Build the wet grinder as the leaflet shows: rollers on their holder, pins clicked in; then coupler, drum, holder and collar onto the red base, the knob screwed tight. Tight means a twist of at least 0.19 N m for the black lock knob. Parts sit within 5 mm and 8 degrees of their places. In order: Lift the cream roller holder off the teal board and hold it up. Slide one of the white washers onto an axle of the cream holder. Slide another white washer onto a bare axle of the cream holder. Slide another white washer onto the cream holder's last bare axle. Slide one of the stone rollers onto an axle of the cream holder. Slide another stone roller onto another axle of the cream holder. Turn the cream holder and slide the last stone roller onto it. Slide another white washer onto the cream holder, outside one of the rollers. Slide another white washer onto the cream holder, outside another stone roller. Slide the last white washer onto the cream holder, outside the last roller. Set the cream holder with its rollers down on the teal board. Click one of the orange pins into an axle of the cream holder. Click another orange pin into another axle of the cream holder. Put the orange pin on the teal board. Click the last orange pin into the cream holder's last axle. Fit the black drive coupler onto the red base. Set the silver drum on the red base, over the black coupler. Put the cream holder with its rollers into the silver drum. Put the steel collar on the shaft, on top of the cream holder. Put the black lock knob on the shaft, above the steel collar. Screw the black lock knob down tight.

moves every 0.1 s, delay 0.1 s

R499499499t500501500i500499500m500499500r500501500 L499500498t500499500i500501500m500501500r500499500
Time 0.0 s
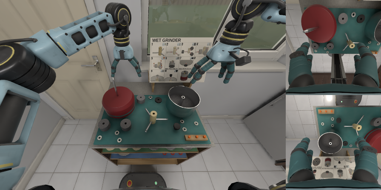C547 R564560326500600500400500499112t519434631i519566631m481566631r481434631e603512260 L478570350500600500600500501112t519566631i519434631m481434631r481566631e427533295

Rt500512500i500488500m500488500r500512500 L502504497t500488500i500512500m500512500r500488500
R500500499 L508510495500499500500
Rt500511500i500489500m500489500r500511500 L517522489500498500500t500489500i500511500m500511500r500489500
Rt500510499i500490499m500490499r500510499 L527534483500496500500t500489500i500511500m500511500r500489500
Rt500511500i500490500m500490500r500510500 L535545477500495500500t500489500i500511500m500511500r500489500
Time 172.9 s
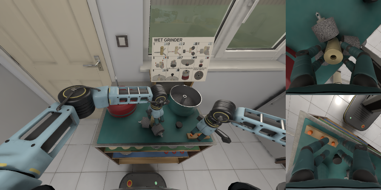C547 R574633297501600498414500449020t519482631i519518631m481518631r481482631e624560244 L515634320501600500552500414043t520530631i519471631m481472631r481529631e442566299

L498488499t499500500r500501500
L498476499i500501500
L495462498500498500500
L490448497500496500500
L483438494500493500500
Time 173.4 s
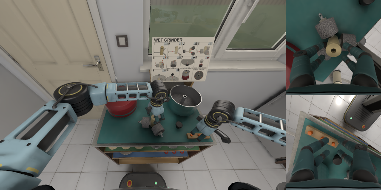C547 R574633297501600498414500449020t519482631i519518631m481518631r481482631e624560244 L514623320501600501553500415044t519530631i519470631m481469631r481530631e440561299

L476431492499490500500
L471426491499488500500
L468424490499487501500
L467423489499486501500
L466424489499485501500
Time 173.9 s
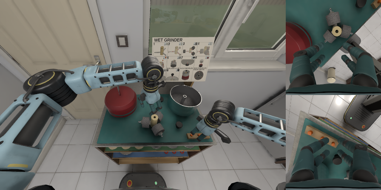C547 R574633297501600498414500449020t519482631i519518631m481518631r481482631e625560244 L504594317502600501566500425044t519530631i519470631m481469631r481530631e429548299

L464426489499485501500e475459488
L460430488499483501500e471453482
L454438485499480501500e464454476
L444450482499476501500e455465472
L435463480499472500500e447472465
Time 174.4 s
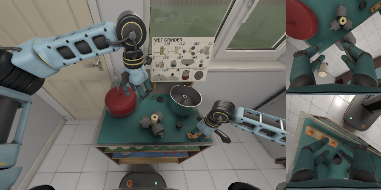C547 R574633297501600498414500449020t519482631i519518631m481518631r481482631e624560244 L490570313501600501580500440044t519530631i519470631m481469631r481530631e419535294

L428474478499469500500e441483460
L427487478499468500500e442495458
L431504479498469501500e446508460
L439523481498473501500
L448543484498476501500
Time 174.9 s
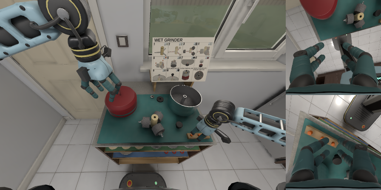C547 R574633297501600498414500449020t519482631i519518631m481518631r481482631e625560244 L463563306501600501597499478044t519530631i519470631m481469631r481530631e397529278

L455559485499479501500
L458568486499481501500
L461570486499483501500
L463568487499484500500
L468560488500486500500
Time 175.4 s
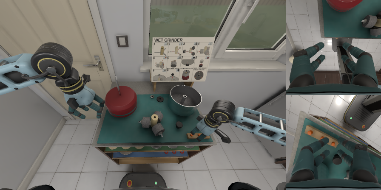C547 R574633297501600498414500449020t519482631i519518631m481518631r481482631e625560244 L445587300501600500600499506044t519530631i519470631m481469631r481530631e380542264

L475548490500489500500
L483532492500492501500
L490518495
hold
hold
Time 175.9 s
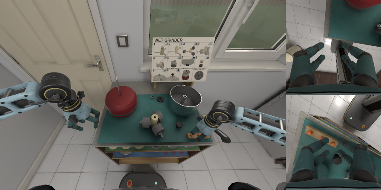C547 R574633297501600498414500449020t519482631i519518631m481518631r481482631e625560245 L437603298501600500598500519044t519530631i519470631m481469631r481530631e375551253

hold
hold
L500499499
hold
R501500500 L501499500
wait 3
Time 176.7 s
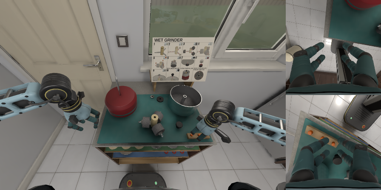C547 R574633297501600498414500449020t519482631i519518631m481518631r481482631e625560244 L437604298500600500598500519044t519530631i519470631m481469631r481530631e374551253

R500505499
R500511499
R500519500499500500500
R499524500
R499526500
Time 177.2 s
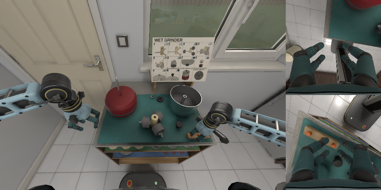C547 R574637298501600498414500449020t519482631i519518631m481518631r481482631e625561245 L437604298500600500598500519044t519530631i519470631m481469631r481530631e374551254

R500524499
R500518499
R500513499
R500507499
hold
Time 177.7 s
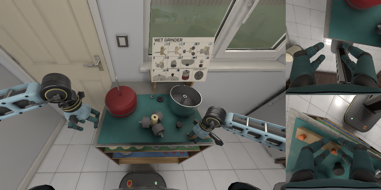C547 R574646298501600497414500449020t519482631i519518631m481518631r481482631e624565247 L437604298500600500598500519044t519530631i519470631m481469631r481530631e374551253

hold
Rt500505500i500495500m500495500r500504500
hold
Ri500495500r500504500
Rt500503499i500497499m500497499r500503499
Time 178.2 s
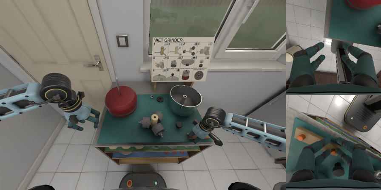C547 R574646298501600497414500449012t519486631i519514631m481515631r481485631e624565248 L437604298500600500598500519044t519530631i519470631m481469631r481530631e374551253

Rt500506498i500492497m500492497r500508498
Rt500501500i500499500m500498500r500502500
Rt500499501
Rt500497501m500499501
Rm500498500
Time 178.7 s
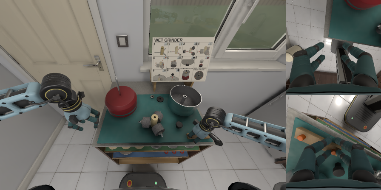C547 R574646298501600497414500449007t519488631i519511631m481513631r481487631e624565247 L437604298500600500598500519044t519530631i519470631m481469631r481530631e374551253

Rm500498500r500501500
Ri500501500r500502500
R500496499
R500490499
R498479499
R494466499
R483458498500501500500m500497499r500503499
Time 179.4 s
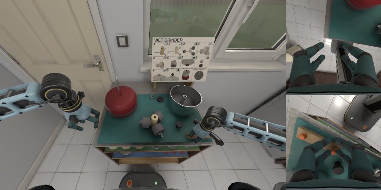C547 R574642298501600498414500449009t519487631i519512631m481513632r481486632e624563246 L437604298500600500598500519044t519530631i519470631m481469631r481530631e374551253

R469454497500502500500e496498516
R453459497500503500500
R439466496500504500500r500503499 L500500500
R429479495500504500500
R424493495500505500500
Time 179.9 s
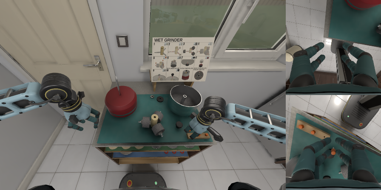C547 R558626297501600498412500452009t519487631i519512631m481513632r481487632e620567259 L437604298500600500598500519044t519530631i519470631m481469631r481530631e374551254

R426508495500504500500r500504499
R432520495500504500500m500497498
R446525496m500496498e460528536
R463524496501502501500e471519522
R478519497
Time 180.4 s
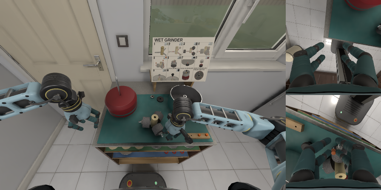C547 R534630296502600497410501457009t519487631i519512631m481513631r481487632e606578276 L437604298500600500598500519044t519530631i519470631m481469631r481530631e375551253

R490511497500501501500r500504498
hold
hold
hold
Rm500496499
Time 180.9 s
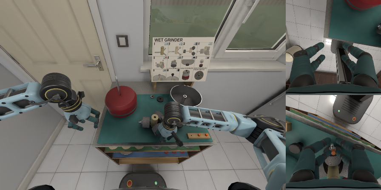C547 R528634295502600497409500458009t519487631i519512631m481513631r481487631e601581279 L437604298500600500598500519044t519530631i519470631m481469631r481530631e375551253

R501500500
R501501500501500500500
R502502501
R503504501501500499500m500495499
R503505501
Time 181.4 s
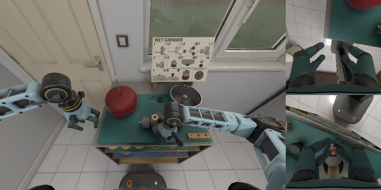C547 R528635295502600498409501458009t519487631i519512631m481513631r481487631e601581279 L437604298500600500598500519044t519530631i519470631m481469631r481530631e375551253

R502506500
R501506500m500495498
R501507499
R501507499
R501507499r500505499
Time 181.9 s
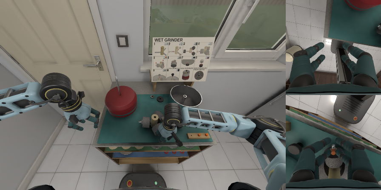C547 R529638296502600498409501458009t519487631i519512631m481512631r481487631e601582278 L437604298500600500598500519044t519530631i519470631m481469631r481530631e375551253

R501506499
hold
hold
hold
hold
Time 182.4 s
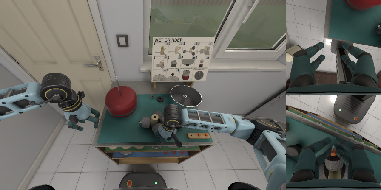C547 R529639296503600498409502458009t519487631i519512631m481512631r481487632e602582278 L437604298500600500598500519044t519530631i519470631m481469631r481530631e375551253

Rr500505498
Rm500496499r500505498
hold
Rt500495500i500505500m500502499r500499498
Rm500503499r500498499
